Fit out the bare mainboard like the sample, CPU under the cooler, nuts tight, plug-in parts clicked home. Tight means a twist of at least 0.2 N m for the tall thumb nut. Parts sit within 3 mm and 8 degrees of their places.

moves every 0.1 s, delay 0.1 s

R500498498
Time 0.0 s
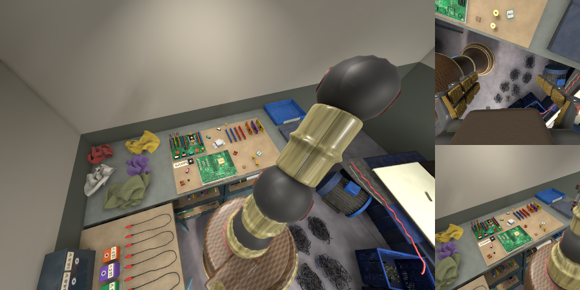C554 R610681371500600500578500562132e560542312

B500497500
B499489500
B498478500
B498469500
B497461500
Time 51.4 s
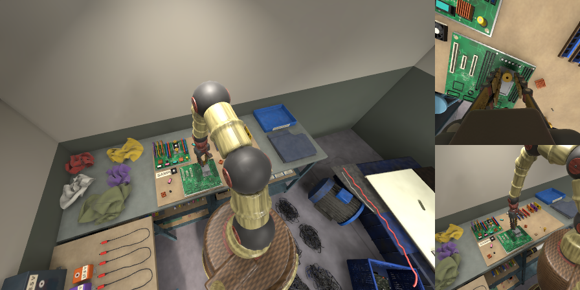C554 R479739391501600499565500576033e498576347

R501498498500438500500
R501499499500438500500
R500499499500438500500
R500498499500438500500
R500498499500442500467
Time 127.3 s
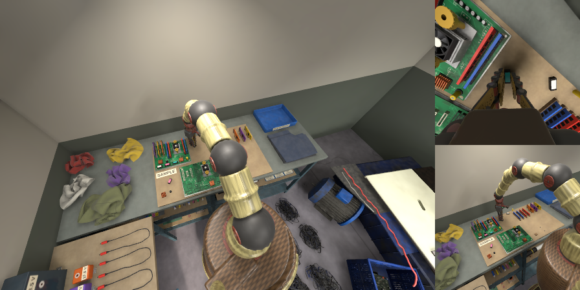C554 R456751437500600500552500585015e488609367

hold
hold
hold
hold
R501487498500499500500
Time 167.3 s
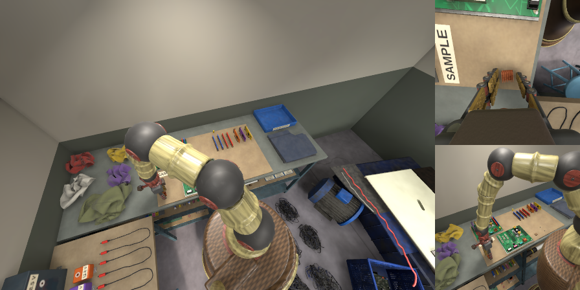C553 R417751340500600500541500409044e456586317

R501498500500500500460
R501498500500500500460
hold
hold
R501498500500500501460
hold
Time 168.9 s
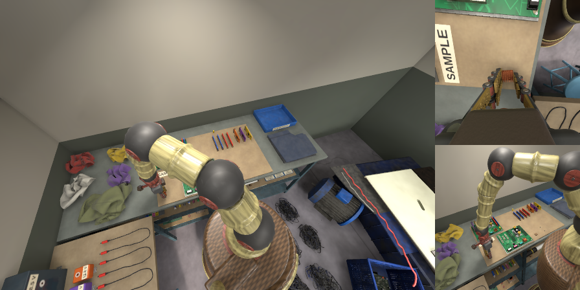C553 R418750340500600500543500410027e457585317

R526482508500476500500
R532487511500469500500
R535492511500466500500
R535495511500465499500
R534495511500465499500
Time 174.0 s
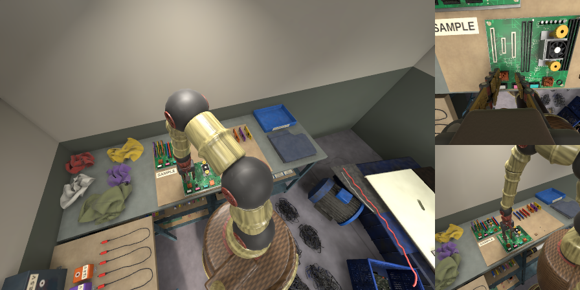C553 R459735361500600500595500531037e484570330

R518492553
R517496554
R518499553
R518499552
R518498552
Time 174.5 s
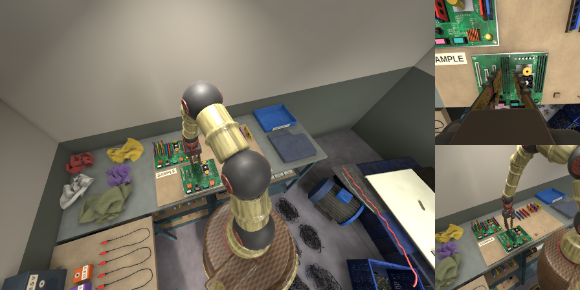C554 R468733388500600499595500531029e492572341

R518498553
R518499552
R518499552
R517498552
R517498552
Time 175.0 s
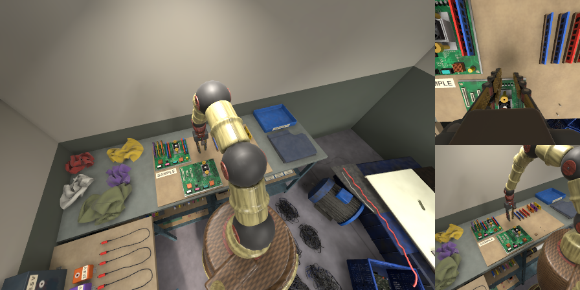C554 R476732415500600499595500531029e499580353

R517498552
R517498552
R517498552
R516498551
R516499549
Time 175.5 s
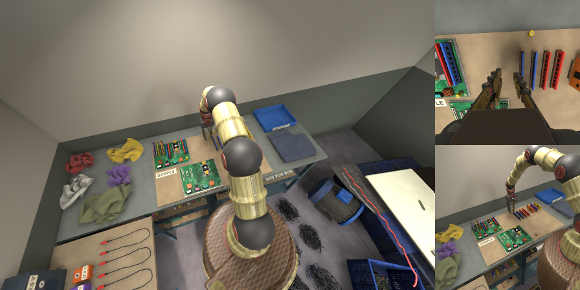C554 R485732443500600499595500530029e505592365

R515500545
R513502538
R510505531
R508509526
R507513522
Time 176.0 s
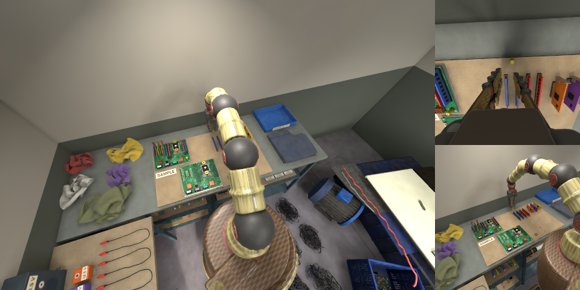C554 R492735464500600499595500530029e509609375

R505515515
R503514507
R501508500
hold
hold
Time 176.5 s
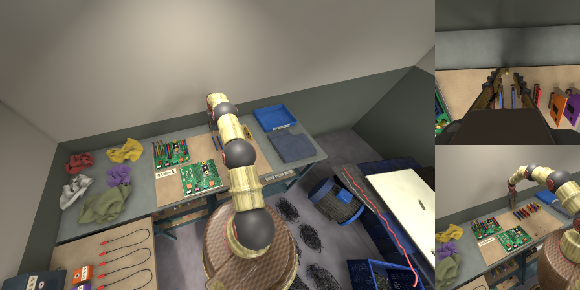C554 R494742470500600499595500531029e510621378

hold
hold
hold
R499498498
R499497497
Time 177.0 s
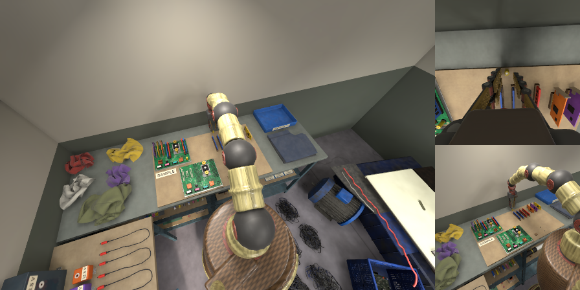C554 R494742470500600500595500531029e510621379

hold
hold
hold
R500505498
R500511498
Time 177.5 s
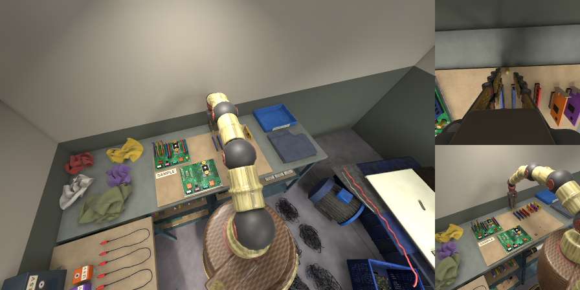C554 R493742470500600500595500531029e510620379

R500515498
R500512499
R500511498
R500509498
hold
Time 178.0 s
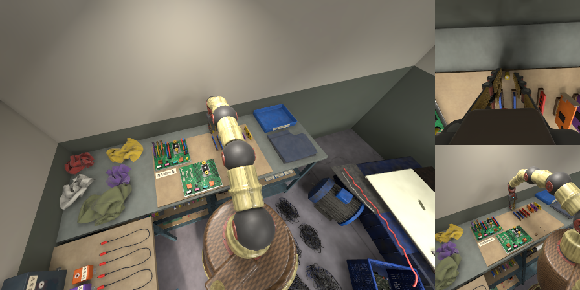C554 R493750470500600500595500531029e510627380

hold
R500497498
R500498498500500500471
R500498498
hold
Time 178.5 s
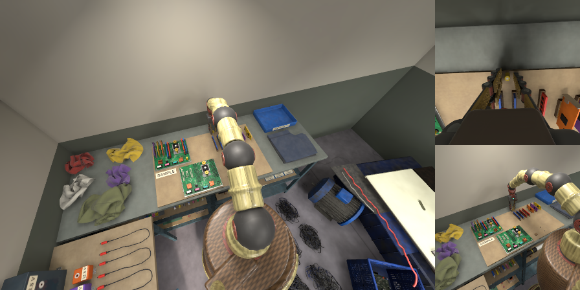C554 R493750470500600500595500531029e510628380

hold
hold
hold
hold
hold
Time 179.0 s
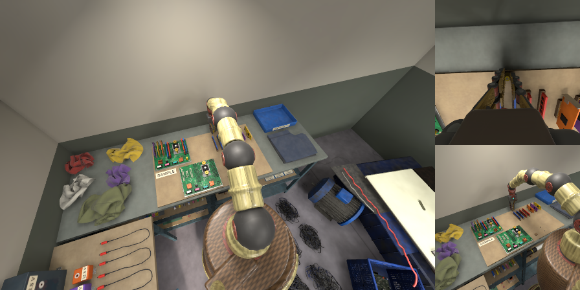C554 R493750470500600500595500531012e510628380

hold
hold
hold
hold
hold
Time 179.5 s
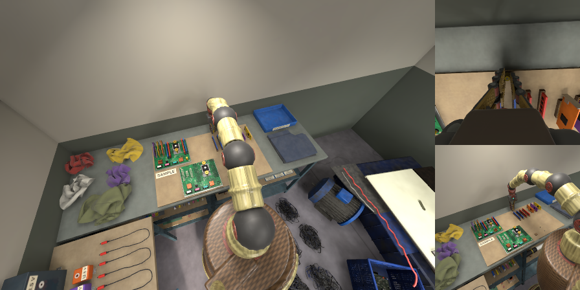C554 R493750470500600500595500531011e510628380

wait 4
R500497498
hold
hold
hold
R501486495
R501475490
R502467476
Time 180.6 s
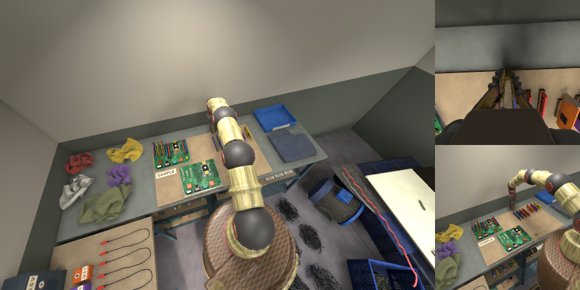C554 R494749469500600499595500531011e510626379

R503471459
R505478447
R505486442
R505495440
R505497441
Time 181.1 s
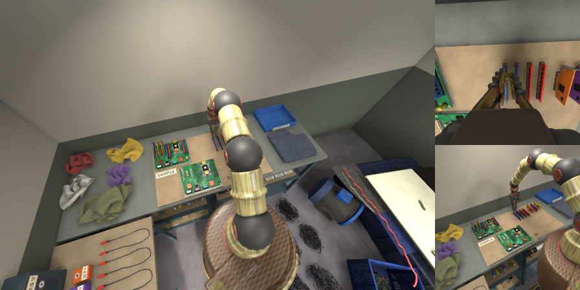C554 R495737450500600501595500530011e511599370

R505499440
R505498440
R505498440
R505497440
R505498440
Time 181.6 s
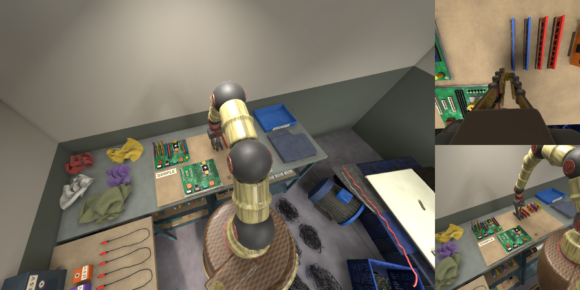C554 R498737419500600501595500531011e511582358

R505498440
R505498440
R505498440
R505498441
R506499443
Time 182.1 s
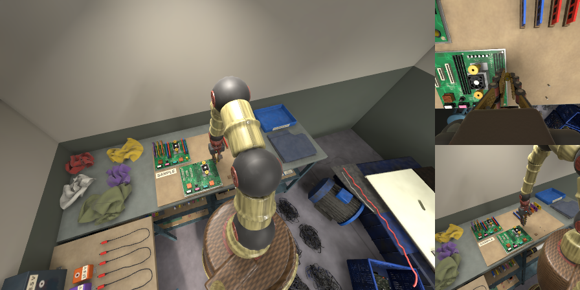C554 R501736389500600500595500531011e511572346

R505501450
R504504458
R503507465
R503511470
R502514479
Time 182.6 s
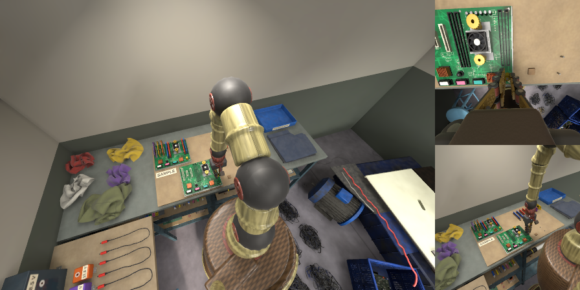C554 R503738366500600500595500531011e510568339

R501514488
R501508495
R501502498
hold
hold
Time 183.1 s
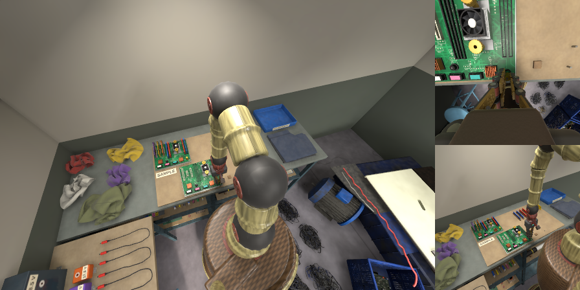C554 R503744359500600500595500530011e509572341

hold
hold
R500499500
hold
R500499500
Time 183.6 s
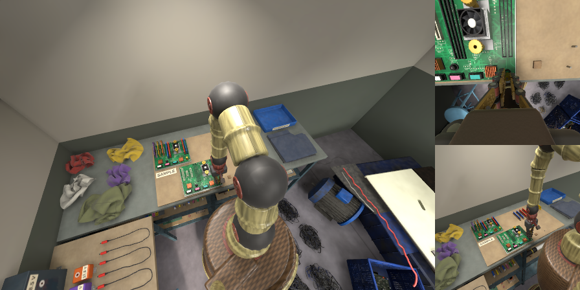C554 R503744360500600500595500531011e509572341

hold
hold
R501501499
R501504499
R501505499
R501504499
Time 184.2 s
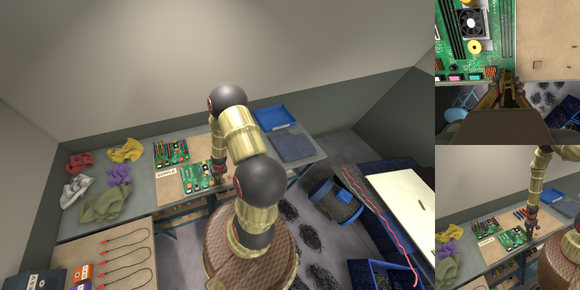C554 R503745360500600500595500531011e509573342

R500503499
R500504499
R500506499
R501509499
R501513498
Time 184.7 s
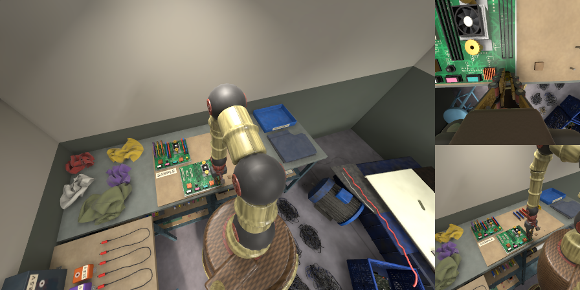C553 R503747360500600500595500531011e508575343

R501516498
R501517498
hold
hold
hold
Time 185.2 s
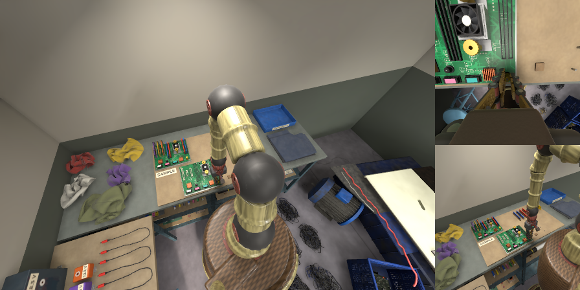C553 R503749361500600500595500531011e508577346

R501507498
R501502498
R501499499
R501497499
hold
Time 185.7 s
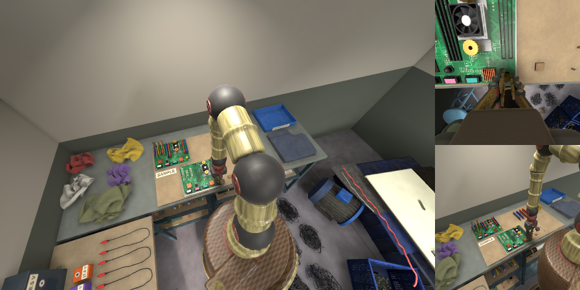C554 R503748360500600500595500531011e508576344

hold
R501497499500500500511
hold
hold
hold
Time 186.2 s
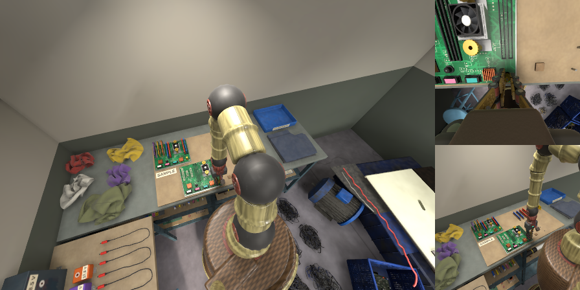C554 R504748360500600500595500531011e509576343

hold
hold
R500493499
R500483499
R500476506
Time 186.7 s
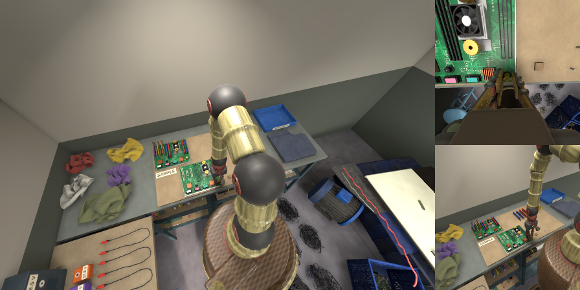C554 R504747360500600500595500531022e509575343

R499475518
R497480533
R496487546
R496493553
R496496556
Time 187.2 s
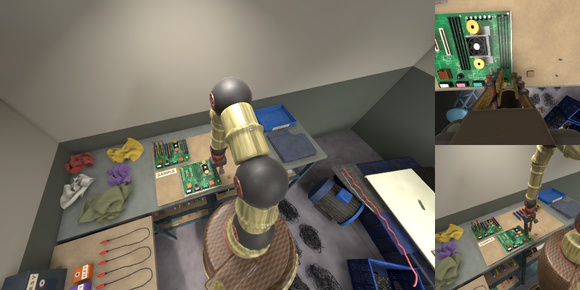C553 R502737373500600500595500531022e511569342

R496497555
R497497554
R496497553
R495497553
R495498554
